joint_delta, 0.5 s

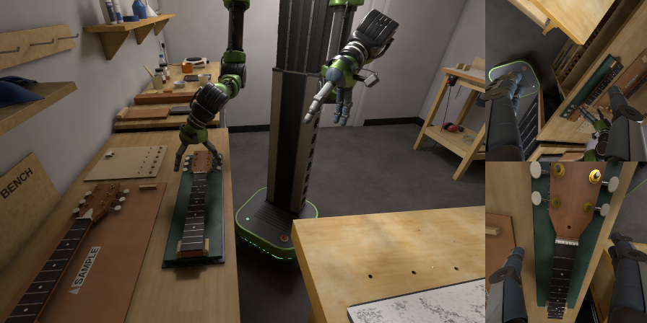R joints -27 17 83 -36 -81 -117, 578 -40 93, 0 0 -100, -80 60 0, 126, tips 0 -75 145, 12 74 147, -12 74 147. L joints 32 -4 141 40 -92 148, 441 324 298, 27 -10 -96, 91 -31 29, 126, tips 0 75 145, 12 -74 147, -12 -74 147. Torso joints 782. Base. Camera 1036 490 557, -67 -49 -56, -58 81 -2

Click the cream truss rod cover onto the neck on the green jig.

R575483561530504413468t500521500i500480500m500480500 L499500500499500500500 B500500500
